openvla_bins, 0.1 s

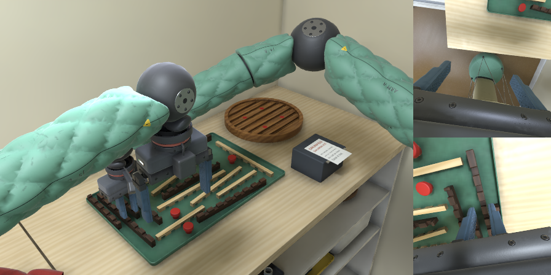R -199 185 1032, 4 84 54, -72 40 -56, 23. L -52 109 708, 4 84 54, 81 -34 48, 110. Camera 769, -4 -84 -54

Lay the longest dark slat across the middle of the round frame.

127 132 130 128 128 128 54 128 128 128 128 128 128 255
